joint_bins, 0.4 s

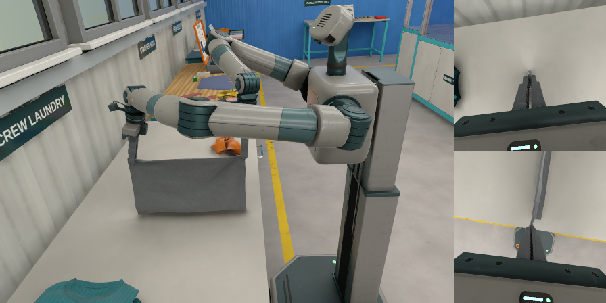R joints 114 9 -96 129 101 -73 118, 378 50 1082, 9 7 -99, 0 -100 -7, 2. L joints 102 13 -100 65 93 -74 51, 802 48 1077, 28 -7 -96, -2 -100 7, 6. Torso joints 738. Base. Camera 361 1100 1632, 7 -89 -46, -100 -4 -6

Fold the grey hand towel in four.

119 109 120 116 115 132 136 0 120 140 125 137 120 134 127 15 128 128 128 128
